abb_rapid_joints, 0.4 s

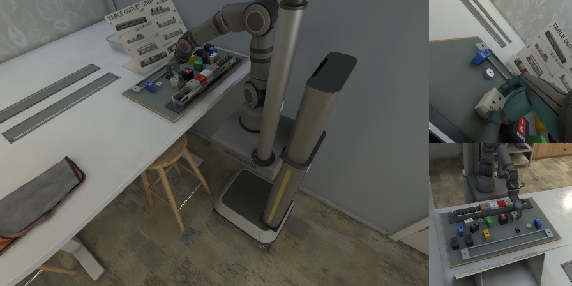R joints 24 -3 31 123 -6 23 11, 468 53 1053, 0 0 -100, 100 0 0, 40, tips 13 13 104, 17 66 105, 3 66 105. Torso joints 585. Base. Camera -225 619 1607, 42 -48 -77, -80 -60 -6
MoveAbsJ [24.4,-3.5,31.0,123.4,-5.6,23.0,11.4], vmax, fine, tool0;
g_MoveTo 40.4;
Set_thumb [13.0,12.9,104.5];
Set_index [17.5,65.7,105.3];
Set_middle [3.4,66.2,105.0];
Set_torso [585.0];
Set_base [0.0,0.0,0.0];

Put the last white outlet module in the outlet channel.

MoveAbsJ [23.5,-7.4,28.9,118.7,-0.1,31.0,6.4], vmax, fine, tool0;
g_MoveTo 25.4;
Set_thumb [14.0,29.9,101.5];
Set_index [17.5,53.7,103.3];
Set_middle [3.4,59.2,104.0];
